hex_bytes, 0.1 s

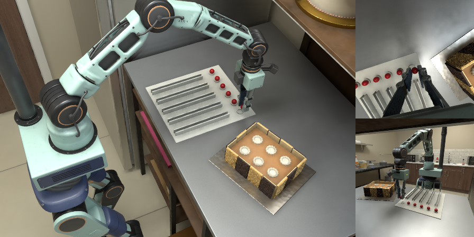R 248 1080 976, 0 100 0, 36 0 -93, 20. Base. Camera 1140, 0 77 64, 100 -1 0

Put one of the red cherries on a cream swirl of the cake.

8258EC75A7F67F0858DAE800800800
